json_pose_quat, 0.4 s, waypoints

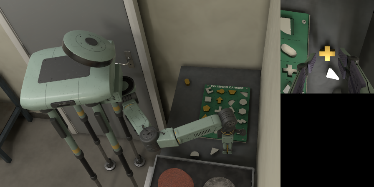R 720 -301 47, 0 0 -100, -14 -99 0, 53. Base. Camera 557 -1157 1578, -14 63 -76, 98 -2 -19
{"arm": {"position": [0.720, -0.301, 0.047], "rotation": [0.002, -0.998, 0.070, 0.000], "gripper": 0.053}, "base": [0.000, 0.000, 0.000]}

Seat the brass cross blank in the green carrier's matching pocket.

{"arm": {"position": [0.721, -0.301, 0.029], "rotation": [-0.003, -0.998, 0.070, 0.001]}}
